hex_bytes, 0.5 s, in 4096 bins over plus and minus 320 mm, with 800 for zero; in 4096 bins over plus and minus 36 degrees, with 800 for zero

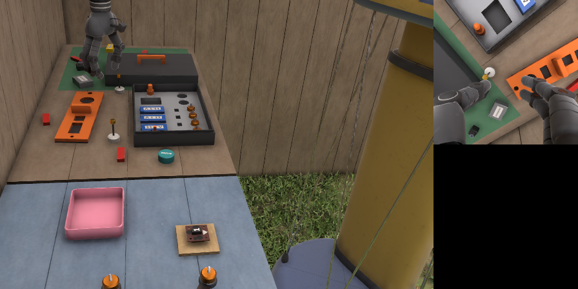R -311 512 1260, 1 100 0, -51 1 -86, 60, tips 0 -42 177, 15 40 178, -15 40 178. Base. Camera 1412, 4 52 85, 100 -7 0

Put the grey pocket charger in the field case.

5987CF8BF801803C319BB800800800800800800800800800800800800
